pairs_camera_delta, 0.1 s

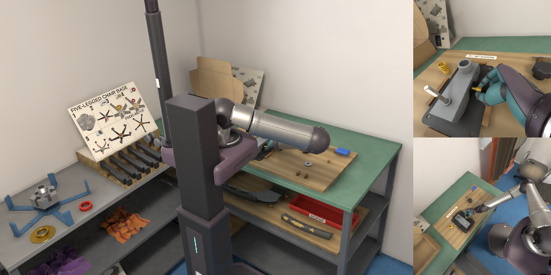R 317 50 1948, -43 44 79, 68 -42 60, 3, tips 15 33 124, 16 58 126, 7 45 63, -10 43 56, -21 40 53. Base. Camera 1853, -9 -87 -49

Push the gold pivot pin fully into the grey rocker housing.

position x=-5 y=-2 z=+4 rotation rx=+0.0 ry=-0.1 rz=+0.0 grip=-3 thumb thumb_x=+2 thumb_y=+16 thumb_z=-5 index index_x=+3 index_y=-15 index_z=-6 middle middle_x=+0 middle_y=+0 middle_z=+0 ring ring_x=+0 ring_y=+0 ring_z=+0 little little_x=+1 little_y=+0 little_z=+0 | base forward=+0 left=+0 turn_left=+0.0
